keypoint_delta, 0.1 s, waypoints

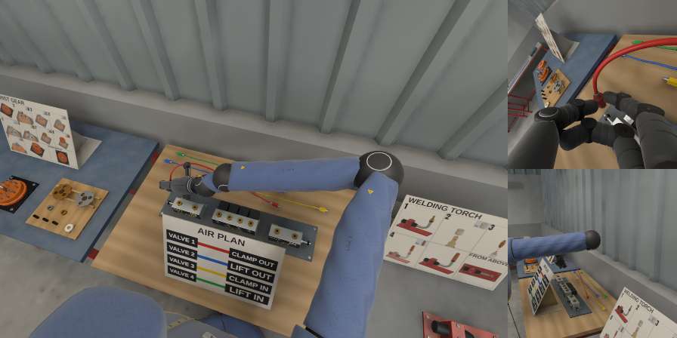R -352 903 518, -71 60 36, 70 62 34, 0, tips 0 -2 169, 15 26 178, -15 -25 119. Base. Camera 1063, -1 84 55, 100 1 0

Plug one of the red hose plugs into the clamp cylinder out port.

R523504469492493495496491509t500518487i500476492m500499499
